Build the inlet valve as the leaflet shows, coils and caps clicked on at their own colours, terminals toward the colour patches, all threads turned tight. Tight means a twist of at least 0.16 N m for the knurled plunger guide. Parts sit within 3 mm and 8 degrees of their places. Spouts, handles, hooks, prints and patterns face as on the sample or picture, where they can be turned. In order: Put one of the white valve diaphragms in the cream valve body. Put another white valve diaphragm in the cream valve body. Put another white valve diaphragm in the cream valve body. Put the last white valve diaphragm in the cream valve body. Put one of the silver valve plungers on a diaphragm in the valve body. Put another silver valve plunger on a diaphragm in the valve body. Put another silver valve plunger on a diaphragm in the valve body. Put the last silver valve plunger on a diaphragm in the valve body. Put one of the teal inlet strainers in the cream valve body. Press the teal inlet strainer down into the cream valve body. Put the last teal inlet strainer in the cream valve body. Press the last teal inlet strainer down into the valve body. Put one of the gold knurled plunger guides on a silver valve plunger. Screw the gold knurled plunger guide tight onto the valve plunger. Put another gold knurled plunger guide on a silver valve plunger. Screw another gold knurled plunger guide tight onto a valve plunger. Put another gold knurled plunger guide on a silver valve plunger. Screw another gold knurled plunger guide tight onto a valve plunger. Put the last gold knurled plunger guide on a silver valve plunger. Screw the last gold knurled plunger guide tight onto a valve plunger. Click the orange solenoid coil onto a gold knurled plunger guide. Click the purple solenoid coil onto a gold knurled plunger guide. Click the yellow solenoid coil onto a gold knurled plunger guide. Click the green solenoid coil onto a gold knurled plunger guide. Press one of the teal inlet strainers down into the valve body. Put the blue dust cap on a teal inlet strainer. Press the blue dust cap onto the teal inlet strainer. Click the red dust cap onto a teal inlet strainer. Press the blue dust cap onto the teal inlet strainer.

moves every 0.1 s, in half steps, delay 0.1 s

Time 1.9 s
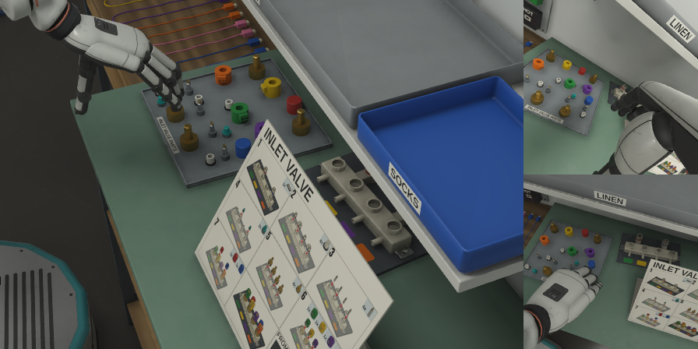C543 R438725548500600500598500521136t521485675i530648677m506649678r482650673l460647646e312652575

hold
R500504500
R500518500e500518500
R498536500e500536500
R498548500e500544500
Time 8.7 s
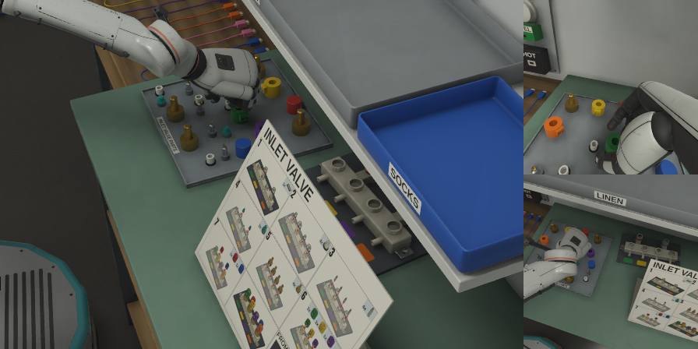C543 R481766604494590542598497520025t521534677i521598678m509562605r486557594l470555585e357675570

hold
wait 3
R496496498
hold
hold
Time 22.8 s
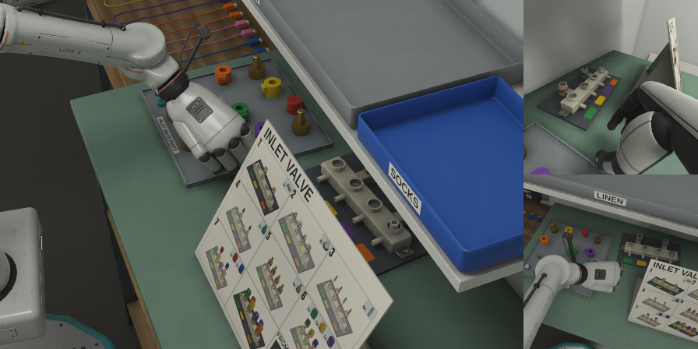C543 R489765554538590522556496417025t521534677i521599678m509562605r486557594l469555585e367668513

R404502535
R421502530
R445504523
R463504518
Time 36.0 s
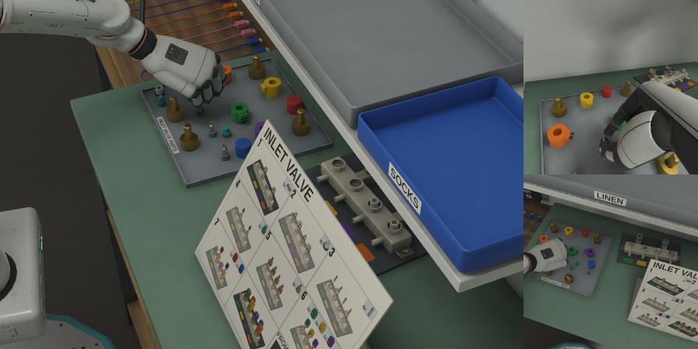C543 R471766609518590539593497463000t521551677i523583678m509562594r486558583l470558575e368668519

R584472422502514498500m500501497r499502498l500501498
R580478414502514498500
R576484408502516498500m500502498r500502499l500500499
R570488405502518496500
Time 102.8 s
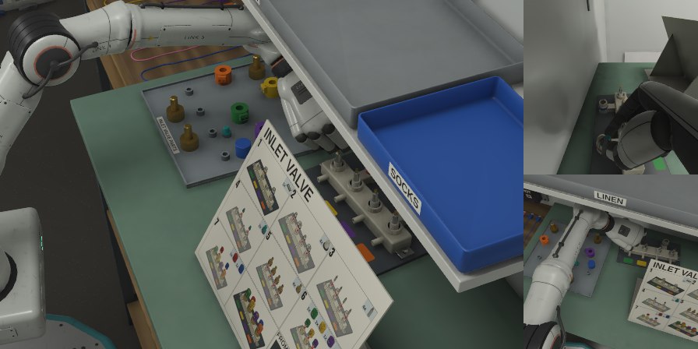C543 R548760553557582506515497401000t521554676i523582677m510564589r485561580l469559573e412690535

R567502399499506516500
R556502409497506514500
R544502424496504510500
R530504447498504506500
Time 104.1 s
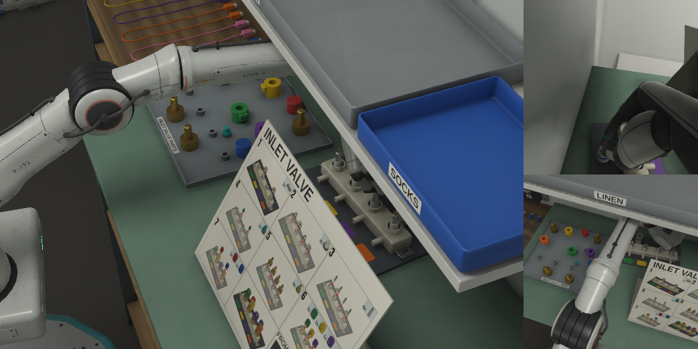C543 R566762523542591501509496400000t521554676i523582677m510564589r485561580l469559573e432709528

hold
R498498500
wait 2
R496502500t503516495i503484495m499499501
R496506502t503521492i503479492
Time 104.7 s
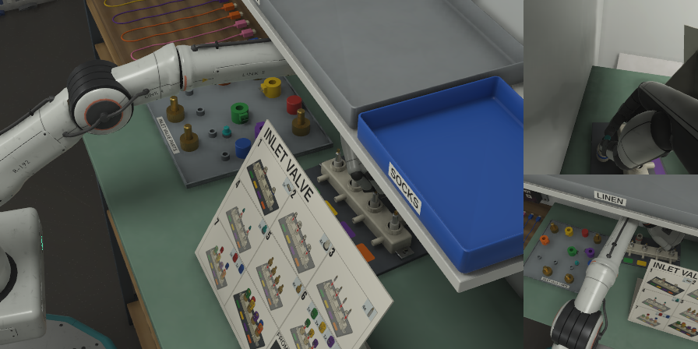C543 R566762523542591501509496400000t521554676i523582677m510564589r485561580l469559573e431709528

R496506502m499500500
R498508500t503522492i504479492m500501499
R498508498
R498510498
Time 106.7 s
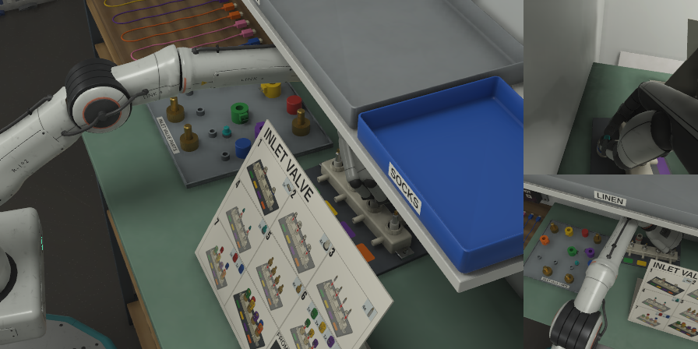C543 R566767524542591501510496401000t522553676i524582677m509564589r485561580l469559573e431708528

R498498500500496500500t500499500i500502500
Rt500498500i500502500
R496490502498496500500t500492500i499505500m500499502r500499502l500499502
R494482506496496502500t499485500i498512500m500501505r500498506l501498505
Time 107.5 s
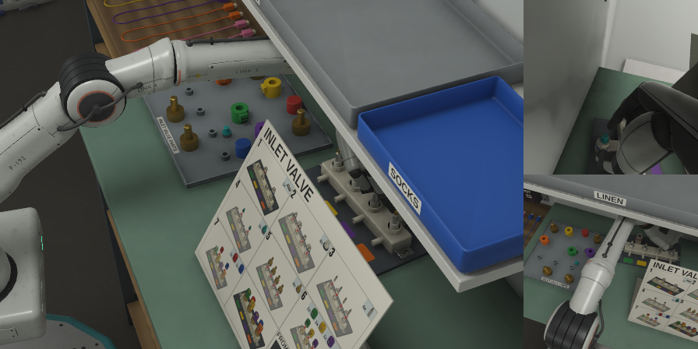C543 R564763526539592499520491403026t521534676i522600678m509562600r486558589l469556580e429705529

R494492508486476509500t500499500m500500503r500500503
R494496508488476509500l501500502
R494498510488476509500
R494498510486476509500m500500502
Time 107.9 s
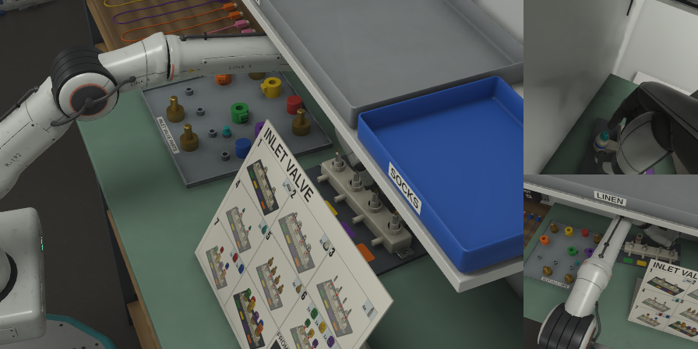C543 R563762528533594496538483409027t522533677i522600678m509562604r486557593l470555584e426702529

R494500508486480509500
R496502506488484507500
R496504506492490504500
R496506504494494502500
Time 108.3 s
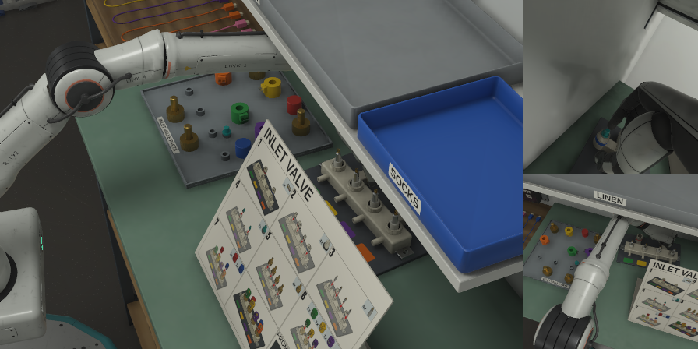C543 R562763530527596491552477418027t522533677i522600678m509562605r486557593l470555584e424700529

R498508500
R498508498
R498510500
R496514504
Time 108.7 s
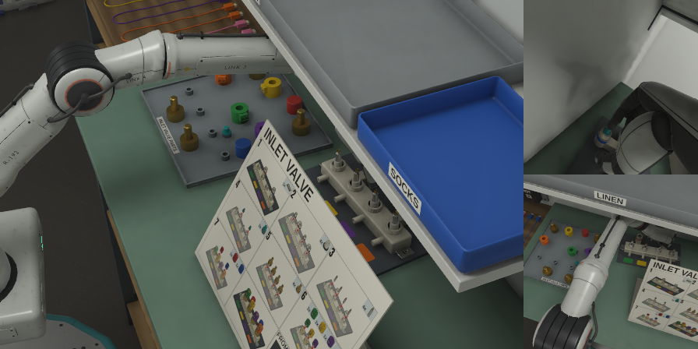C543 R562765531527596490554476419027t522533677i522601678m509562605r486557593l470555584e424700529

R496522504
R498526502
R498528500i500496501
R498530500
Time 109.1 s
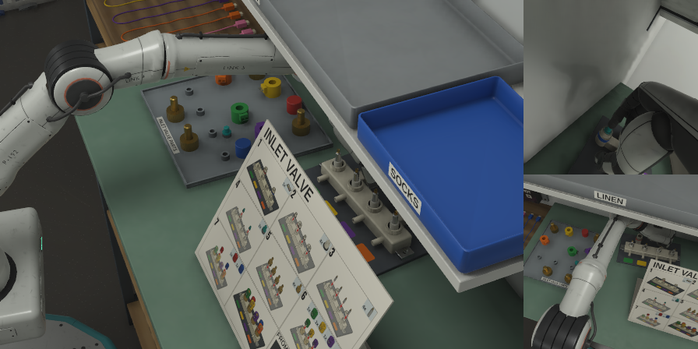C543 R562765531529595488553474419028t522533677i521603678m509562605r486557593l470555584e424700530

Ri501495500
R500528498i501494500
R500520496i501493500
R500510494i501493500
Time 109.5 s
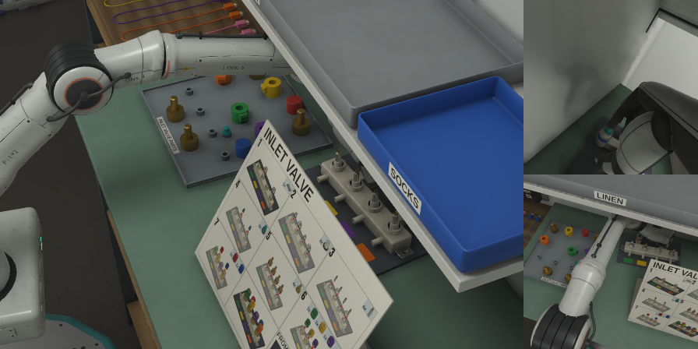C543 R562765531529595487553473420028t522533677i521603679m509562605r486557593l470555584e424700530

R500502494i501493499
R500492494
R498486496i501494499
R498480498i500498499
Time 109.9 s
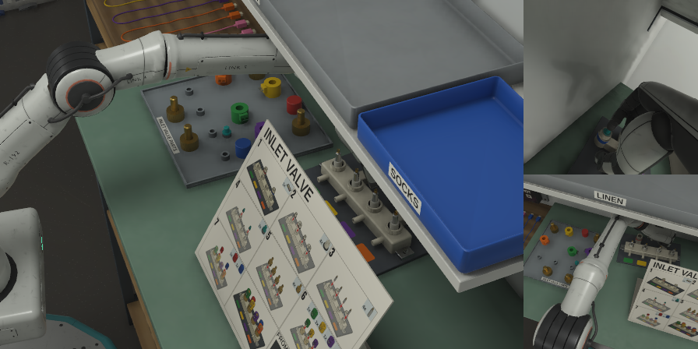C543 R562765530527596489554475419025t522533677i522597678m509562605r486557593l470555584e425700530

Ri500503500
R498494498i499504500
hold
Ri499502500
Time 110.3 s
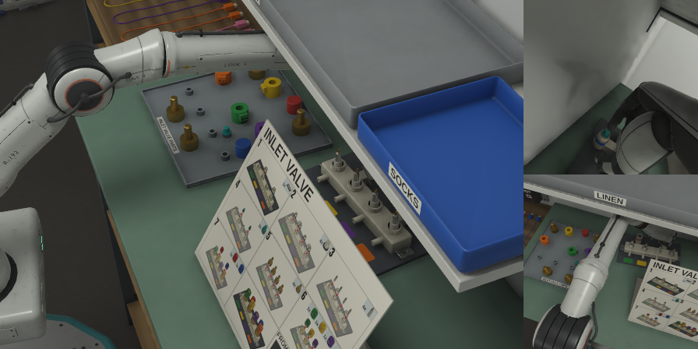C543 R562762530527596490554476419026t522533677i522599678m509562605r486557593l470555584e424700529

R496496500t500503500i500499500
R488492503504498496500t500506499i500496499m500500499
R478488505506498494500t501520496i502482496m500500496r500500497l500501498
R462486510510500490500t500501500i500501500m499500500r500500501l500500501
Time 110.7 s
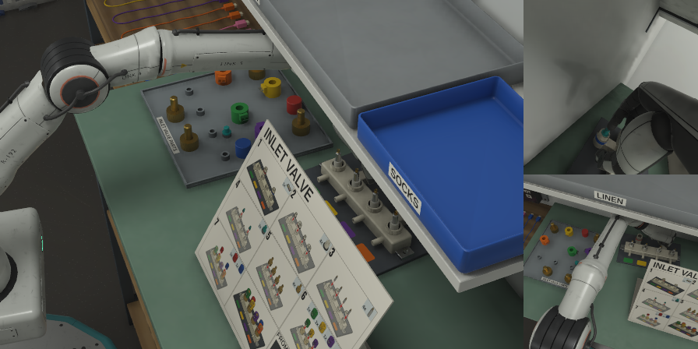C543 R560762531529595492554476419020t522538676i522596677m509562605r486557593l470555584e423698529

R445486517513500485500t501511497i501490498m500500499r500500499l501500499
R427484521517498483500t499490502i498508502m500500503r500500502l501500501
R417482526519498481500i499506502r500500501
R407484530521498483500l500500501
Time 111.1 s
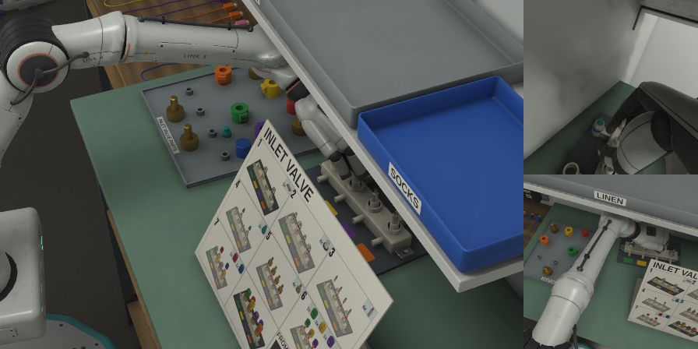C543 R548758536540591502552479417014t522542675i522593677m509562605r486557593l470556584e409685526

R399486533519498485500
R398490535516498489500
R396494537514498495500
R394496539508498504500
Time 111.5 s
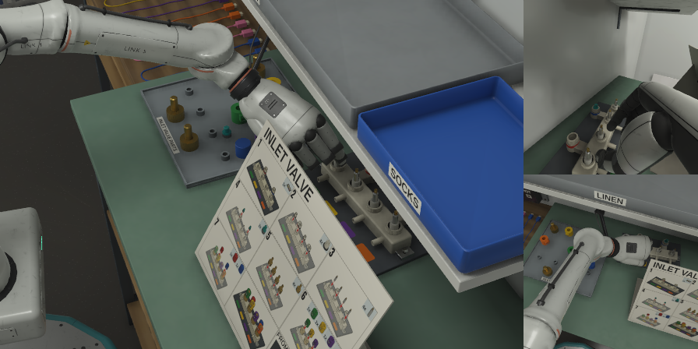C543 R524755546552584516551484416022t521536677i522597678m509562606r486557594l470556585e384671520

R394500543504496510500
R400504549501496514500
R404510553499496516500
R409514560499492518500
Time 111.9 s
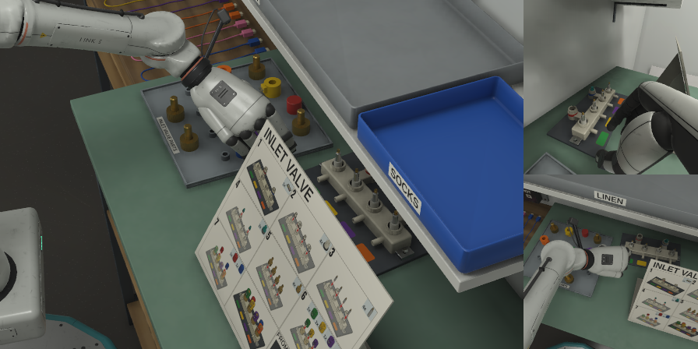C543 R504756555547586518554488416022t521536677i522597678m509562606r486557594l470556585e373669517

R413518568499490516500
R419522574501488512500
R423524576502488510500
R437522567504488508500
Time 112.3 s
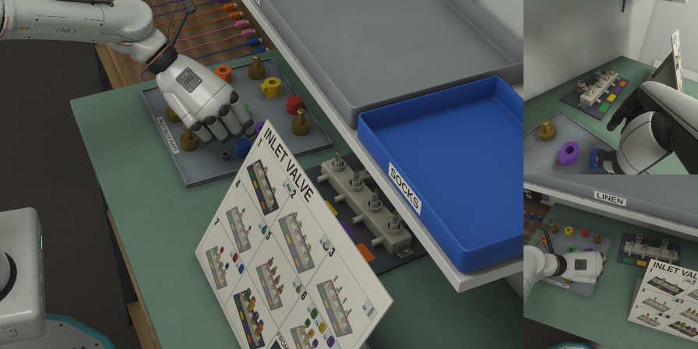C543 R485760570538590521560492421022t521536677i522597678m509562606r486557594l470556585e367668515

R453520556504488506500
R468516540502492506500
R479512527502494504500
R491506514
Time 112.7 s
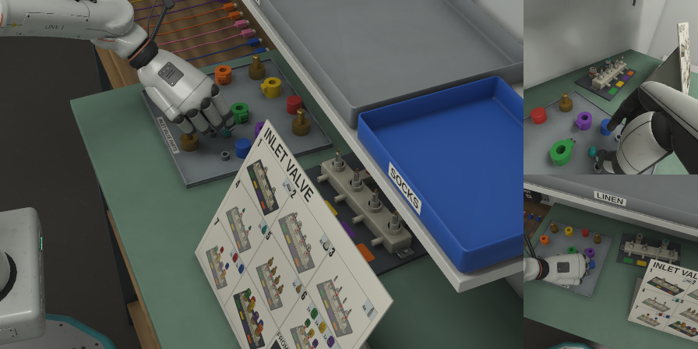C543 R475765582534591525566496425022t521536677i522597678m509562606r486557594l470556585e366668517

hold
hold
hold
hold
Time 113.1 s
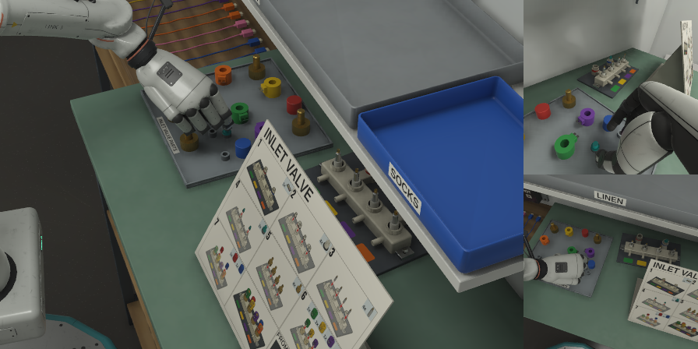C543 R475765583534591525566496425022t521536677i522597678m509562606r486557594l470556585e366668517

R500500498
R502500496
hold
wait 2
R502506502t500506500i499494500
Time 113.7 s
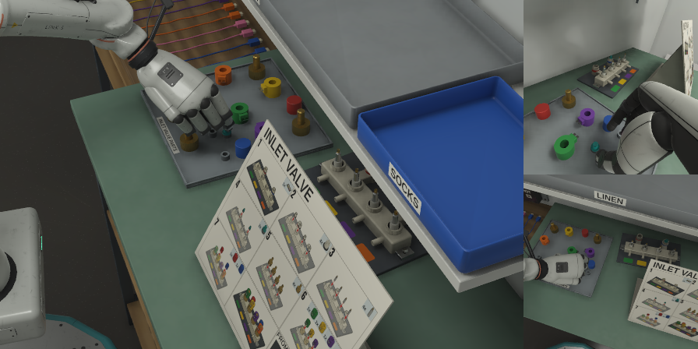C543 R475765583534591526566497425022t521536677i522597678m509562606r486557594l470556585e367668517

R506516506t500512500i500489500
R510524510t500504499i500496499m500500499r500500499
R510526510t501500500i500498500r500500499
R508524508t500502500i500497500r500499500
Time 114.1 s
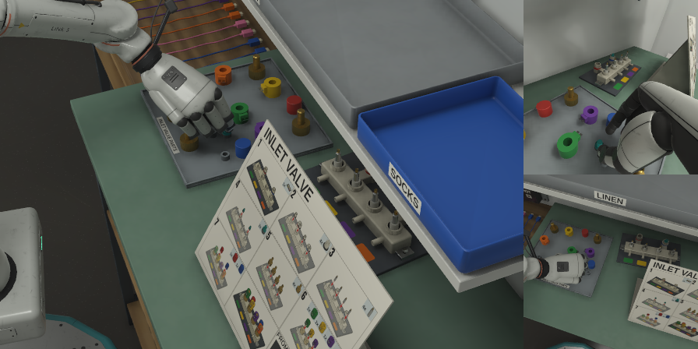C543 R477770585533591525566496425012t521542676i522590678m509562605r486557593l470556585e370669520

R508522506t500502500r500500501
R506514504t500504500m500500501
R504510502i500496499m499500500r500500499
Rt500507499i501492498m500500497r500500496l501500497
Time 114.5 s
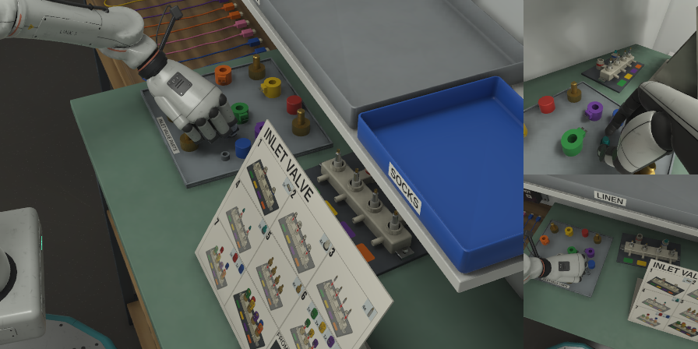C543 R478774586533591525566496425007t522546676i522586678m509562605r486557594l470556585e372669523

Rt500499500i500499500m499500500r500500499l501500500
Rt500499500i500504501m500500501r500500501l500500501
Ri499505501m500500502
Rt500501501i500499501
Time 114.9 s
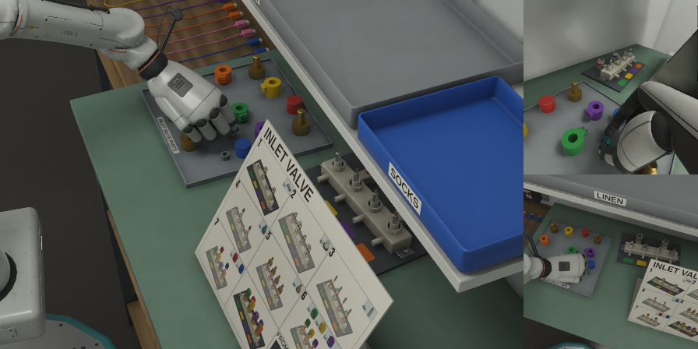C543 R479774586534591525566496425005t521547676i523584678m509562605r486557593l470556584e372669523

Rt500504500i500496500
R500498498500498500500t500505500i501494500
Rt500505500i501494500
R500498498500498500500t499500500i500499500
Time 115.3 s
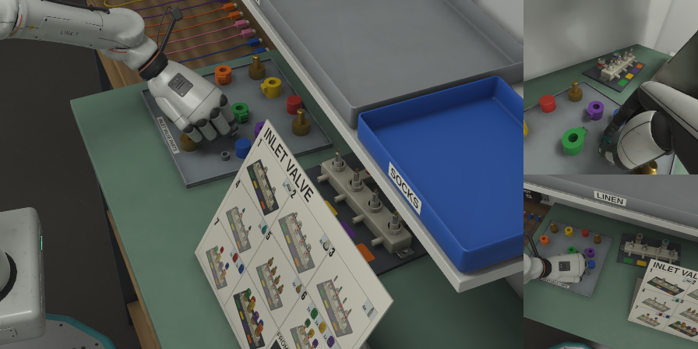C543 R479774586533591526567496426000t521550677i523581679m509562606r486557594l469556585e372669523

R500500498500496500500t500504499i500495498m500500499r500500499l501500499
R500500498t501509497i501491496m500499495r500500496l501501496
R500496498t502512496i502488496
R500492498i502490496m500500495r500500496l501501496
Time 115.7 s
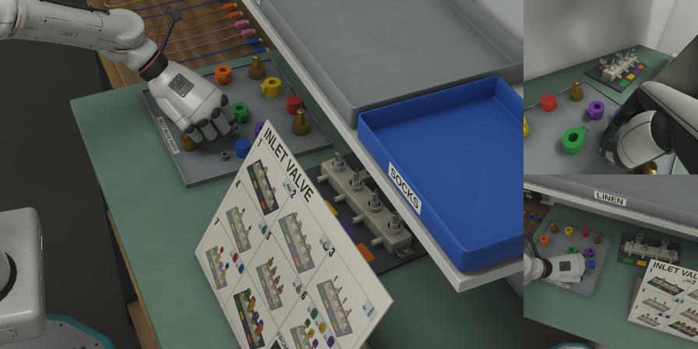C543 R479774586533591526568496427000t521551677i523579678m509561602r486557591l470556582e372669523

R504482496t501513496i502489496m500500495r500500496l501501497
R512472489502500498500r500501496l501501497
R529462479504498496500m500500496r500501496l500501497
R549458468506498496500t502512497m500500496r500501496l500500497
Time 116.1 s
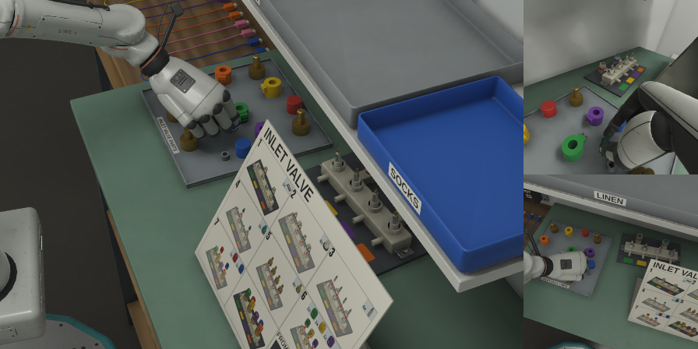C543 R481770585534590527568496427000t521552676i523579678m509561597r486557586l470558578e371669521

R570458459506496494500m500500496r500501496l500501497
R588460452506492494500m500500496r499501497l500501497
R598472449506488494500
R604482451504486496500t502512496m500501497r499502498l500501498
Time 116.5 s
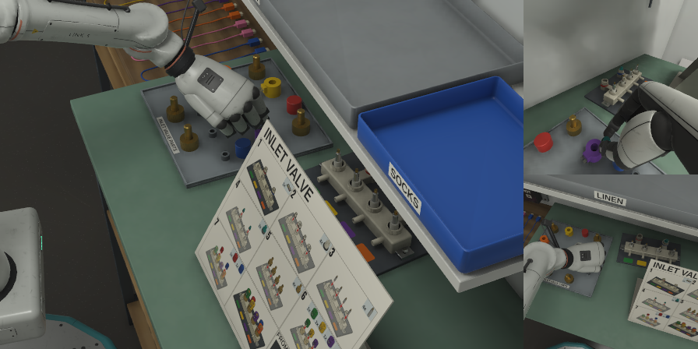C543 R498761576535588533572497431000t521552676i523579678m509562592r486558581l469559574e371669518

R606494453502484496500
R606500455500482498500m500502498r500502499
R608506455498482498500
R608504453498484498500
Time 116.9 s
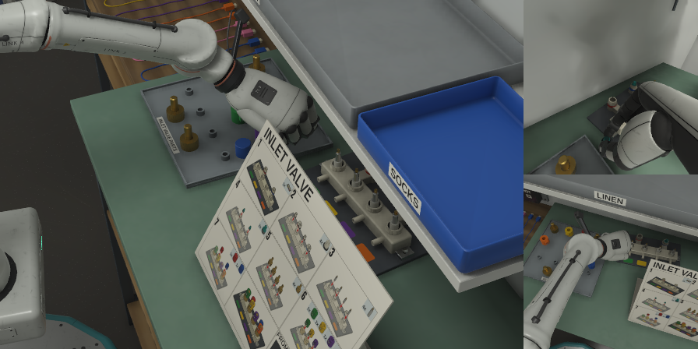C543 R521761567530588538581498441000t521552676i523579678m509564589r486560580l469560572e382671519

R606502449496488500500
R602498447494492502500
R586496452494496500500
R566498459494498500500
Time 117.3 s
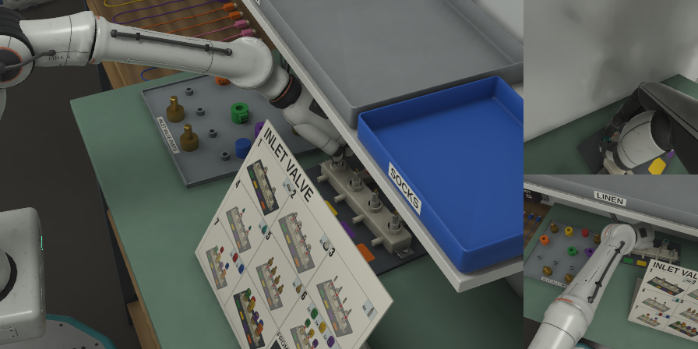C543 R543761556524590537586498449000t521552676i523579678m509564589r486560580l469560572e399677519

R545500470
R527504481498502498500
R514502491
hold
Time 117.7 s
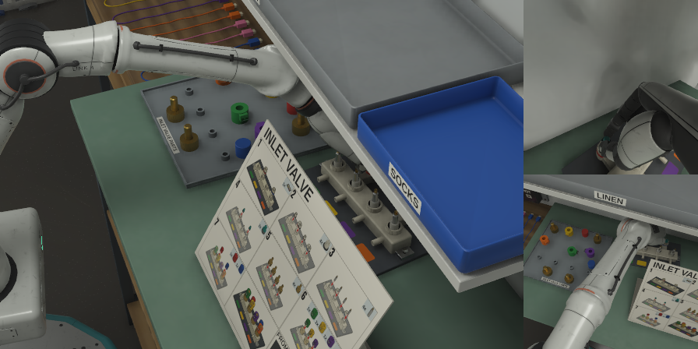C543 R552762551523591535586497450000t521552676i523579678m509564589r486560580l469560572e407682519

hold
hold
hold
R498498498
hold
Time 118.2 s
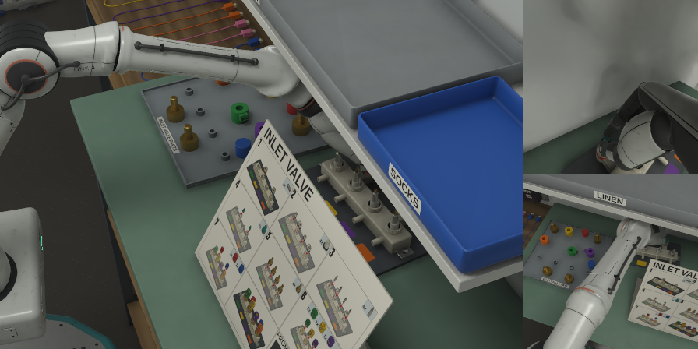C543 R552762551524591535586497449000t521552676i523579678m509564589r486560580l469560572e408683519

R496498498t503512497r500501499
hold
hold
hold
R498502498t503519493i503483494m500500501r499500501l501499501
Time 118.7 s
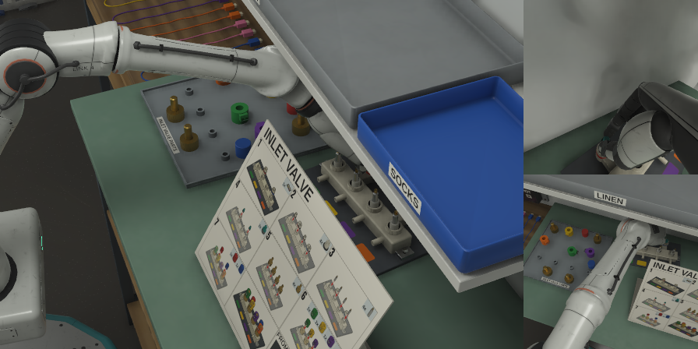C543 R552762551524591535586497449000t522552677i523579678m509564589r486561579l469560572e408682519

R498506496t504524491i504478491
R498508496i504477491
R498508498i503476491r500500499
R498508500m500500499l500500499
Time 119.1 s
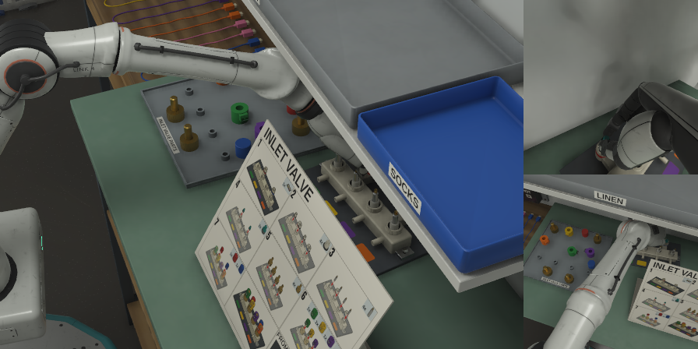C543 R552763550524591535586497449000t522553676i525580678m509564590r485561580l469559573e408683519

R498508500
R498508498
R498512498
R500514498
